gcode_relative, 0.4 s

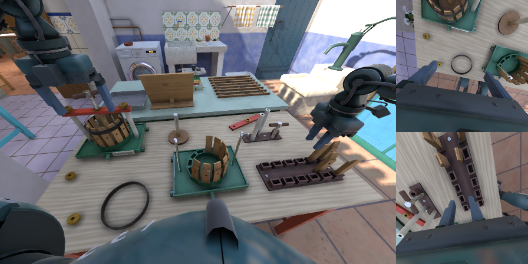R 465 -345 181, -1 -1 -100, -99 -12 1, 31. L 369 337 319, -2 1 -100, 26 -96 -1, 110. Base. Head 7 43. Camera 112 10 510, 73 9 -68, 12 -99 0

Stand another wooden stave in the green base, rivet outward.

T1 G91 G1 X33.1 Y-71.1 Z-3.1 A0.3 B0.3 C5.8 S30.9
